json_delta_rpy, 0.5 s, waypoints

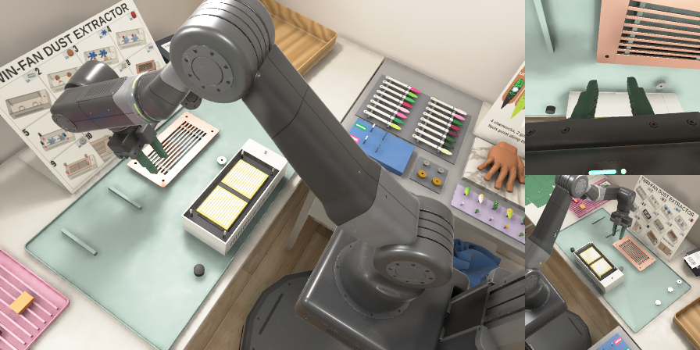R 606 30 93, -40 -15 -90, 24 -97 6, 38. Base. Camera 205 380 790, 21 -54 -82, -85 -51 12

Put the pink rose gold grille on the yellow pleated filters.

{"arm": {"position": {"x": 29.1, "y": 1.5, "z": -14.8}, "rotation": {"roll": -1.6, "pitch": 4.7, "yaw": -14.5}}, "base": {"forward": 0.2, "left": 0.0, "turn_left": 0.0}}
